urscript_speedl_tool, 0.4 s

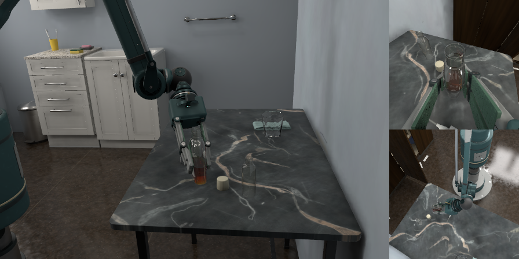R -13 455 907, 17 64 -75, -98 0 -22, 40. Camera 518, -2 36 93, 100 5 0

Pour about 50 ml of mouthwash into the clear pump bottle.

speedl(in_tool([0.055, -0.008, -0.044, -0.03, -0.09, 0.01]), a=5)
rq_move(210)
